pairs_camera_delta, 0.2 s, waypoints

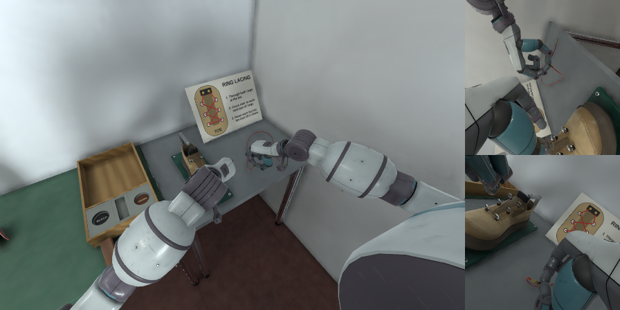R 103 43 844, -12 60 79, -73 -60 34, 0, tips 25 48 133, 28 67 135, 9 56 78. L -79 63 714, -49 9 87, -75 47 -47, 7, tips 22 -38 154, 23 -77 155, 8 -55 93. Base. Head -23 45. Camera 1536, 0 -70 -71

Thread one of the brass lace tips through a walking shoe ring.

R: position x=-29 y=-1 z=-10 rotation rx=+1.2 ry=-11.0 rz=-10.2 thumb thumb_x=+1 thumb_y=+4 thumb_z=-2 index index_x=+1 index_y=-4 index_z=-2 middle middle_x=+0 middle_y=-1 middle_z=+1 | L: position x=+16 y=+1 z=+3 rotation rx=-0.4 ry=+0.7 rz=+0.0 thumb thumb_x=+0 thumb_y=+0 thumb_z=+0 index index_x=+0 index_y=+0 index_z=+0 middle middle_x=+0 middle_y=+0 middle_z=+0 | base forward=+0 left=+0 turn_left=+0.0 | head pan=+0.1 tilt=+0.1
